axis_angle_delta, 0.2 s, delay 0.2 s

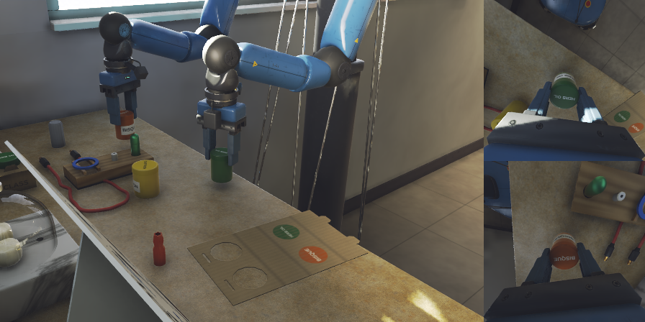R 541 -215 87, 0 0 -100, 98 21 0, 49. L 518 119 74, 0 0 -100, -21 98 0, 49. Base. Camera 1191 780 499, -68 -60 -42, -67 74 2

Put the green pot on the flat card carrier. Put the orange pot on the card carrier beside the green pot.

right position: -4.9 7.9 1.5; rotation: -0.01 -0.08 1.00 34.7; gripper: 4.5
left position: -0.1 0.0 1.0; rotation: 0.00 0.01 -1.00 2.5; gripper: 4.5
base: 0.0 0.0 0.0
